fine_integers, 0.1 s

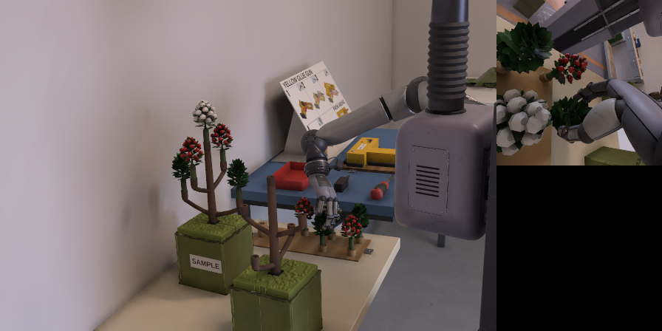R 416 -181 85, 13 19 -97, -84 54 0, 45, tips 13 11 105, 20 68 106, 5 68 106, -8 34 55. Base. Camera -330 1035 705, 59 -74 -31, -79 -61 -6
41603,-18113,8485,-14089,25727,1616,4459,1270,1051,10459,1995,6781,10557,512,6759,10566,-815,3380,5490,0,0,0

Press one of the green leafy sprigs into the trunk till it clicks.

41632,-18119,8452,-14089,25730,1609,3000,1321,1846,10359,1989,6571,10553,511,6373,10459,-815,3361,5468,-19,16,0
